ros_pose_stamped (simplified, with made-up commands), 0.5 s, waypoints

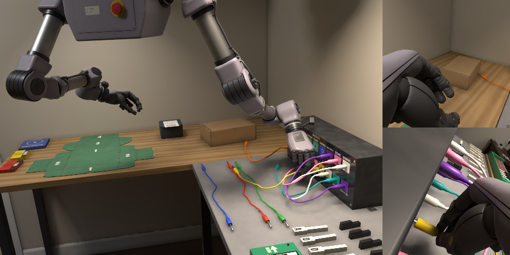R 221 -571 68, -2 -11 -99, -91 -41 6, 0, tips 14 38 124, 21 53 125, 5 51 126, -11 40 60, -27 38 55. L 258 131 253, 11 -66 -75, -97 8 -21, 22, tips 15 -28 124, 22 -65 125, 5 -66 125, -11 -40 66, -27 -38 59. Base. Camera -987 -615 596, 89 36 -29, 36 -93 -6
right_pose: {position: {x: 0.2207, y: -0.5706, z: 0.0680}, orientation: {x: 0.839, y: -0.541, z: 0.022, w: 0.051}}
right_gripper: {position: 0.0000}
right_thumb: {thumb_x: 0.0140, thumb_y: 0.0375, thumb_z: 0.1239}
right_index: {index_x: 0.0209, index_y: 0.0532, index_z: 0.1252}
right_middle: {middle_x: 0.0050, middle_y: 0.0513, middle_z: 0.1260}
right_ring: {ring_x: -0.0114, ring_y: 0.0403, ring_z: 0.0600}
right_little: {little_x: -0.0272, little_y: 0.0380, little_z: 0.0550}
left_pose: {position: {x: 0.2581, y: 0.1310, z: 0.2527}, orientation: {x: 0.605, y: -0.712, z: 0.304, w: 0.184}}
left_gripper: {position: 0.0222}
left_thumb: {thumb_x: 0.0146, thumb_y: -0.0284, thumb_z: 0.1240}
left_index: {index_x: 0.0221, index_y: -0.0653, index_z: 0.1251}
left_middle: {middle_x: 0.0050, middle_y: -0.0658, middle_z: 0.1254}
left_ring: {ring_x: -0.0113, ring_y: -0.0400, ring_z: 0.0660}
left_little: {little_x: -0.0271, little_y: -0.0378, little_z: 0.0591}
base: {forward: 0.0000, left: 0.0000, turn_left: 0.000}

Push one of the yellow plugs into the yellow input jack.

right_pose: {position: {x: 0.2274, y: -0.5810, z: 0.0714}, orientation: {x: 0.839, y: -0.541, z: 0.022, w: 0.051}}
right_thumb: {thumb_x: 0.0210, thumb_y: 0.0795, thumb_z: 0.0989}
right_index: {index_x: 0.0190, index_y: 0.0301, index_z: 0.1132}
right_middle: {middle_x: 0.0050, middle_y: 0.0292, middle_z: 0.1118}
right_ring: {ring_x: -0.0115, ring_y: 0.0417, ring_z: 0.0562}
right_little: {little_x: -0.0274, little_y: 0.0397, little_z: 0.0514}
left_pose: {position: {x: 0.2582, y: 0.1310, z: 0.2527}, orientation: {x: 0.605, y: -0.713, z: 0.304, w: 0.184}}
left_gripper: {position: 0.0223}
left_thumb: {thumb_x: 0.0144, thumb_y: -0.0285, thumb_z: 0.1247}
left_index: {index_x: 0.0220, index_y: -0.0653, index_z: 0.1251}
left_middle: {middle_x: 0.0050, middle_y: -0.0665, middle_z: 0.1245}
left_ring: {ring_x: -0.0113, ring_y: -0.0400, ring_z: 0.0661}
left_little: {little_x: -0.0272, little_y: -0.0381, little_z: 0.0586}
